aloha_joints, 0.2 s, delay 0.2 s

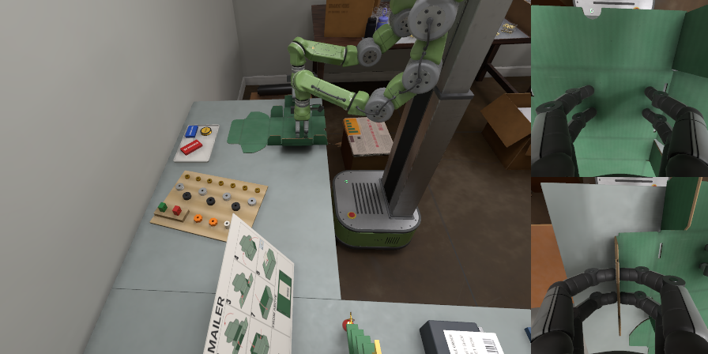R joints 2 -21 52 71 143 127 45, 442 -176 40, 1 14 -99, 1 99 14, 0, tips 18 -10 128, 18 5 129, -18 5 129, -18 -10 130. L joints -25 -7 29 82 134 129 68, 427 39 18, 1 0 -100, 0 100 0, 70, tips 19 43 146, 18 -44 146, -18 -43 146, -18 44 147. Torso joints 718. Base. Camera 450 1085 852, 11 -67 -73, -99 -7 -8
[-0.429, -0.126, 0.500, 1.426, 2.335, 2.243, 1.194, 0.56, 0.019, 0.043, 0.146, 0.018, -0.044, 0.146, -0.018, -0.043, 0.146, -0.018, 0.044, 0.147, 0.035, -0.373, 0.909, 1.238, 2.494, 2.216, 0.785, 0.00, 0.018, -0.010, 0.128, 0.018, 0.005, 0.129, -0.018, 0.005, 0.129, -0.018, -0.010, 0.130, 0.718, 0.000, 0.000, 0.000]

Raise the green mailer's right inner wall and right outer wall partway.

[-0.426, -0.120, 0.477, 1.414, 2.360, 2.212, 1.210, 0.57, 0.019, 0.043, 0.147, 0.018, -0.045, 0.147, -0.018, -0.043, 0.146, -0.018, 0.039, 0.147, 0.050, -0.374, 0.909, 1.241, 2.504, 2.213, 0.773, 0.00, 0.018, -0.004, 0.125, 0.018, -0.006, 0.122, -0.018, -0.006, 0.122, -0.018, 0.006, 0.121, 0.717, 0.000, 0.000, 0.000]
